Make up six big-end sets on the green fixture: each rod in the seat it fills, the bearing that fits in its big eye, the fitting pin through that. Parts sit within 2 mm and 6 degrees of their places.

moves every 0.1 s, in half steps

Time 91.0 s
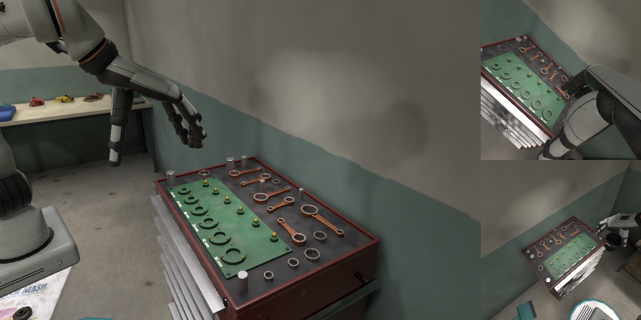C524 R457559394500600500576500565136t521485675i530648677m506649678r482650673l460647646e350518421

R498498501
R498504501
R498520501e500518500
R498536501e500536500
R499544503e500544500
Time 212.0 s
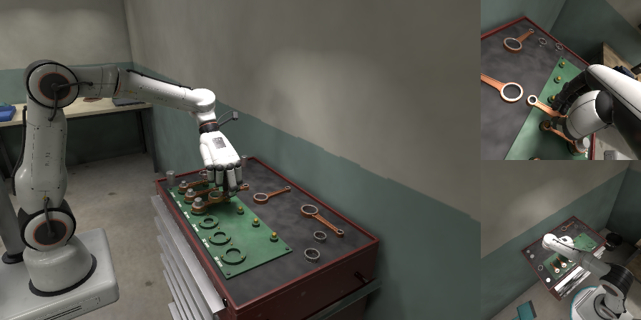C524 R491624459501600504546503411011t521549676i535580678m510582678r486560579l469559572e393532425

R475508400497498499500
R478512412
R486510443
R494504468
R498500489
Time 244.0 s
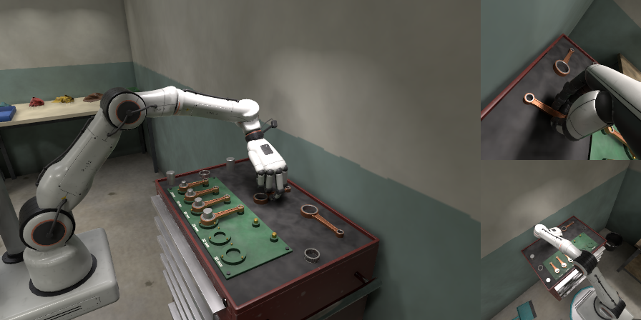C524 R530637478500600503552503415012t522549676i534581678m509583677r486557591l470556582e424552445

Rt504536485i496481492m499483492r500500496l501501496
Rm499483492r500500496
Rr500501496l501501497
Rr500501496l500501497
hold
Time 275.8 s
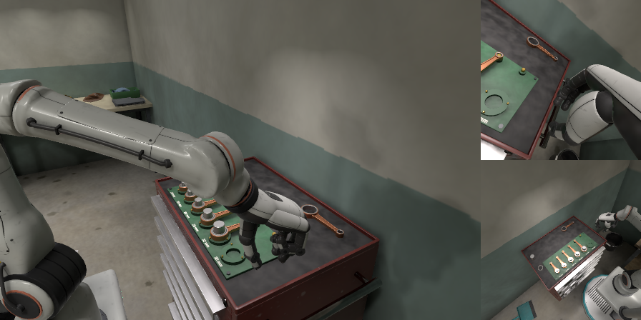C524 R518614375499600501588500548034t521538676i534593678m509594678r486557594l470556585e392529362

R554494579t500500501i500501500m500501500
R560496590500498500500t500507498i500498499m499497499r500500499l500500499
R563498590t500501500i500499500m500499500r500499500l500499500
R563498590t500506499i500498500m500497500r500500499l500500499
R561498591t501513497i499495499m500495498r500500496l500501497
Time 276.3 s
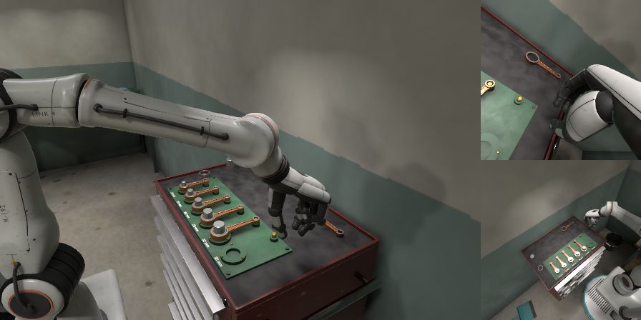C524 R534613398497600500587502549026t521543676i534591677m509591677r486557593l470555584e409529362

R561498591501500497500t500499501i500500501m500500501r500500501l500500501
R561500591m500502501r500500502
R561498591t499491502
R561498591i500501500
R561498591
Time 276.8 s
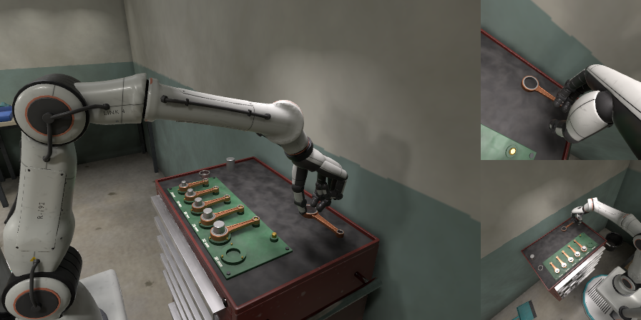C524 R551613423497600499587503549028t521542677i534591678m509591678r486557594l469555585e430533370

R559500588
R552510576501498497500
R541524559
R524546535
R508566514
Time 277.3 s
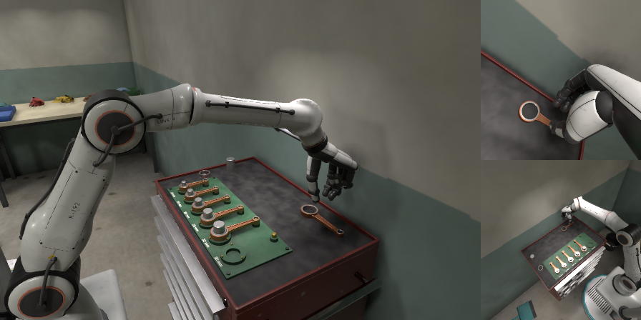C524 R564619442497600498587504550028t521542677i533591678m509591678r486557594l470555585e446541380

R499564498
R500546496
R500524496
hold
hold
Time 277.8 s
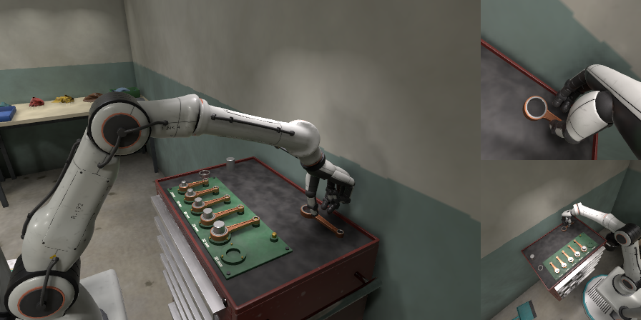C524 R564630442498600499587502550028t521542677i533591678m509591678r486557594l470555585e447542381

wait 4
R496498498
hold
hold
hold
R499508498
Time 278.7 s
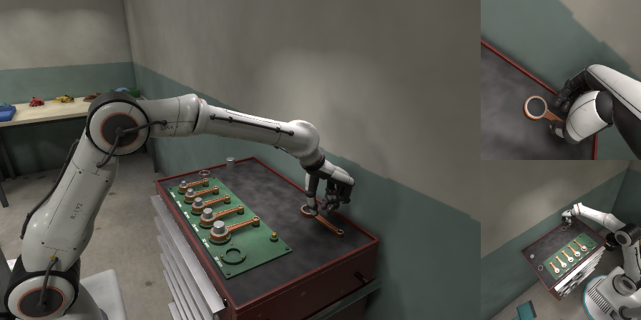C524 R564630442498600499587502549028t521542677i533591678m509591678r486557594l470555585e447542380

R499516498
R499524498
R499524498
R497522499
R497516499
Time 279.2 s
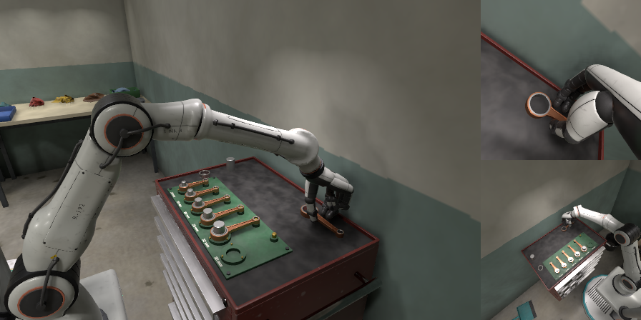C524 R564636442498600499587502549028t521542677i533591678m509591678r486557594l470555585e448543381

hold
hold
hold
Rt500503500i500498500m500497500
Rt500505500i500495500m500495500
Rt500505500
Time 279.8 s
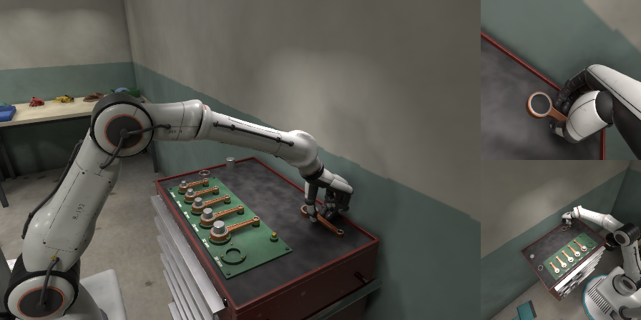C524 R564637442499600499587502549023t521544677i533589678m509589678r486557594l470555585e448543381

Rt500504500i500495500m500495500
Rt500504500i500495500m500495500
Rt500499500i500494500m500495500
Ri500497500m500499500
R496504498t501514495i499493497m500495497r500500498l501501498
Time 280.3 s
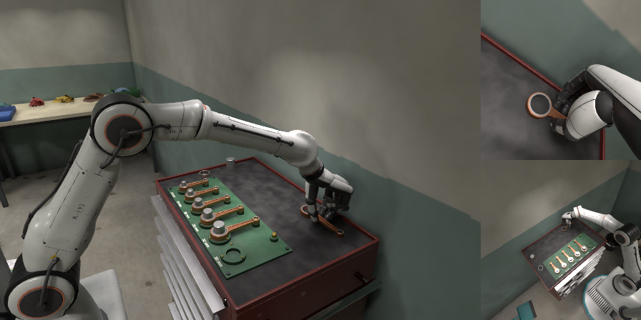C524 R564637442499600499587501549016t521545677i534583679m509583678r486557594l470555585e448543381

Rt503530490i498488495m499489494r500500496l501501496
Rt505540484i497483493m499484492r500500496
Rt505537485r500500496l501501496
Ri497482493m499483492r500500496l501501496
Rr500500496
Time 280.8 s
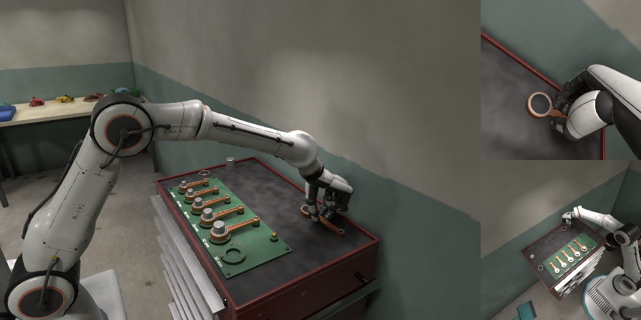C524 R564637442499600499587501549011t521550676i534583678m510582677r486557588l470557579e448543381

Rr500501496l500501497
Rr500501496l500501497
R493498497499498503500
R483480492499490503500r499501496l500501497
R471458483500478500500
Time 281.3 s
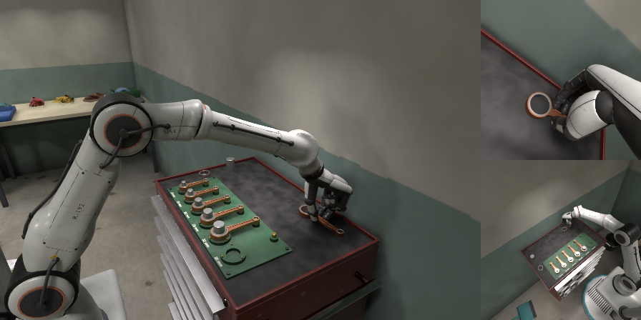C524 R562636441497600499585503552011t521550676i535583678m510583677r486558582l470558575e447542380

R454442472502464499500
R442444463500454500500r500502499l500501499
R435464460500450500500
R434486461501450502500
R434496461502448503500
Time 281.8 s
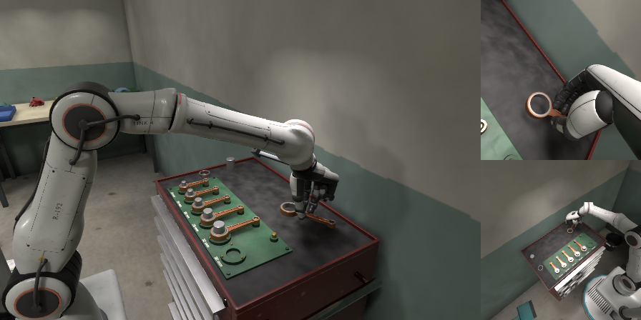C524 R547626432501600498557501582011t521550676i535583678m510583677r486560580l469560573e437536372

R435494460502448503500
R434496458500448504500
R432496460499446503500
R434496461499448503500
R432496460499448506500
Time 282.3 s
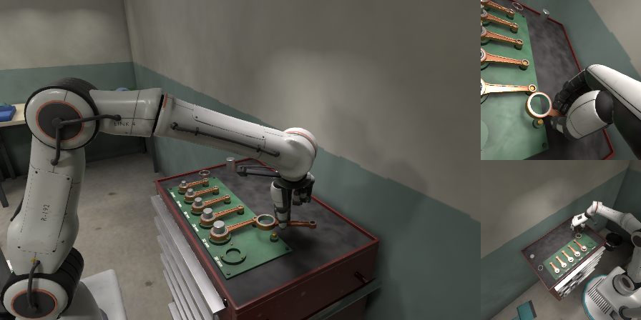C524 R530626422503600499512501599011t521550676i535582678m510582677r486560580l469560573e433534368

R432498460499448506500
R432496460500448504500
R432496460500448504500
R436498462498450504500
R449500471496460505500
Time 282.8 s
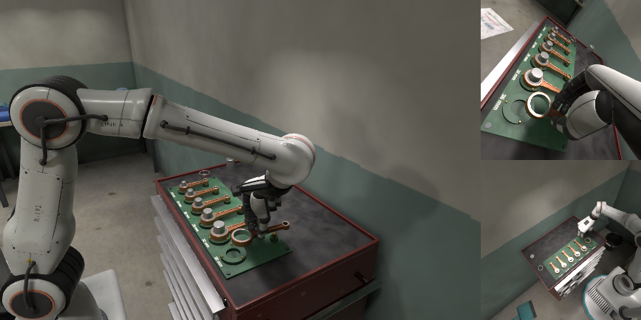C524 R512626411504600500464501593011t521550676i535582678m510583677r486560580l469560573e429532366

R462502477497470507500
R481502488499484506500
hold
R499498498
hold
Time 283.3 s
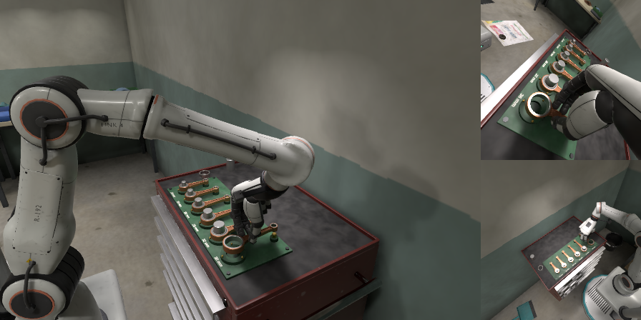C524 R507627409502600500451501587011t521550676i535582678m510583677r486560580l469560573e430533366

hold
hold
R497500499500502500500t506536485m498482491r499501499
R497502499501506497500
R496504498502508496500
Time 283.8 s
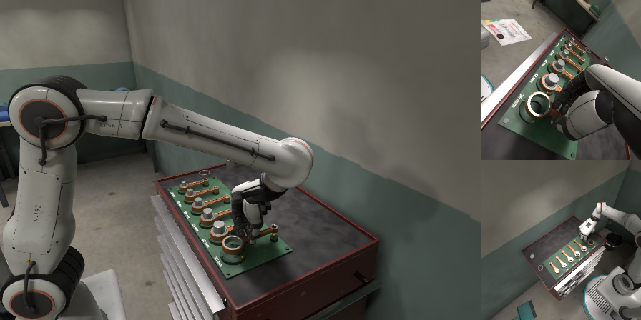C524 R507628408502600500454501589011t522550676i535583678m510582677r485561580l469560572e429532366

R496506498
R497508499
R500510500499498498500
R499510498
R497508499
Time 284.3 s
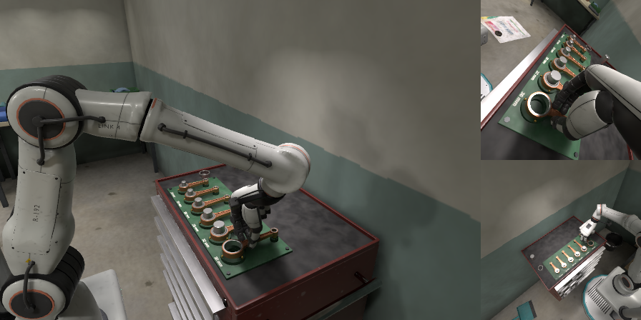C524 R507631408503600500455502589011t522550676i535583678m510582677r485561580l469560572e429532365

R497508499
hold
R499500498
hold
hold
R497498499t505532487i496484494m498484492
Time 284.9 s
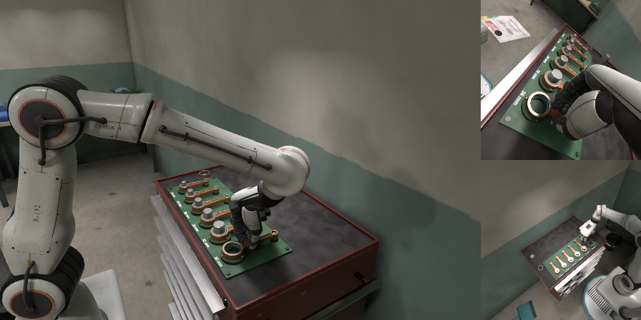C524 R507632408503600500455502589011t522550676i535583678m510582677r485561580l469560572e429532365

Rt502515496i498493498m499493497
Rt500499500i501500500m500501500
Ri501501500
Rt500499500i500502500m500502500
Rt500499500i500502500m500502500
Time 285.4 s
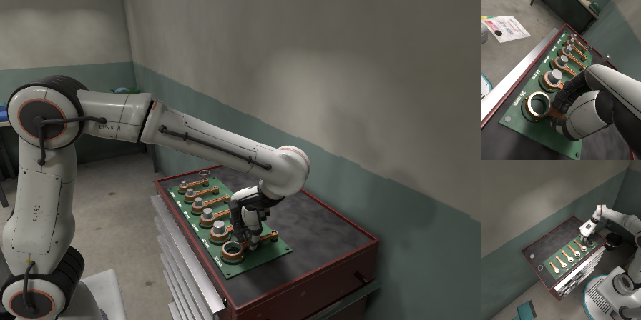C524 R507632408503600500455502589017t522547676i535585678m510585678r485561580l469560572e429532365

Rt500497500i500503500m500504500
Rt500494500i500505500m500506500r500500504l501497504
Rt500495500i499505500m499505500r500498505l500498504
Rt500498500i499503500r500497510l500499506
Rl500499503
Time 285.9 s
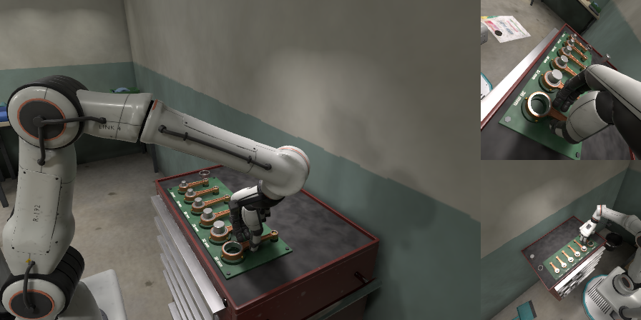C524 R507632408503600500455502589028t522542676i534591678m509591678r485558588l468558578e429532365

R498482501500502500500r500500505l502497505
R497460507500504500500t500499500i500501500m500501500r500500503l502498505
R487444529500512500500t500493500i500507500m500507500r500500503l501499504
R477446557500522500500t500489500i500511500m500511500
R469460583500532500500l500500501
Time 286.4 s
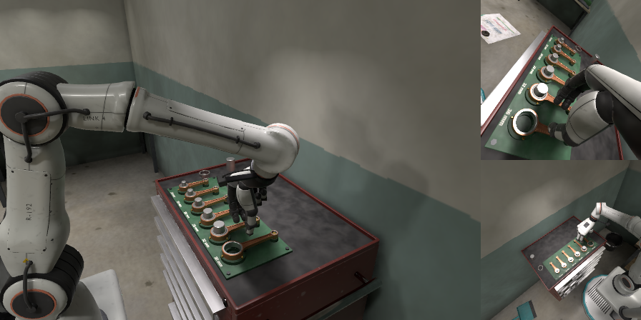C524 R504621417503600499466502594045t521534677i534600678m509600678r486558593l470555584e423531365

R463482596502538499500r500499501
R461496600502540499500
R458500604503540498500
R459500601503540498500
R461498600504540500500
